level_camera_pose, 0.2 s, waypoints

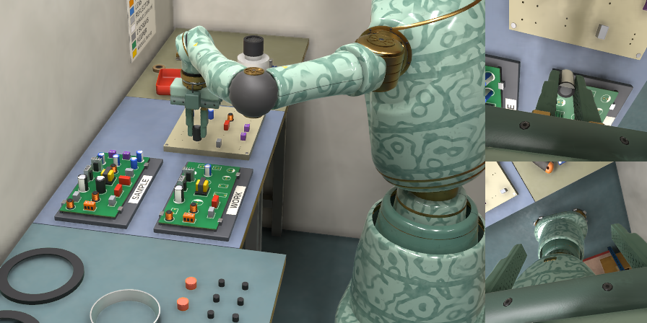R 173 652 2010, 0 100 0, 39 0 92, 110. L -97 884 1645, 0 100 1, 98 1 -19, 19. Base. Camera 953, 0 51 86, 100 -1 0
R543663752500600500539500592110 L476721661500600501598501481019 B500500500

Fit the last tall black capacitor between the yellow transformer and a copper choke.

R543663753500600500539500592110 L478721626500600500598500481000
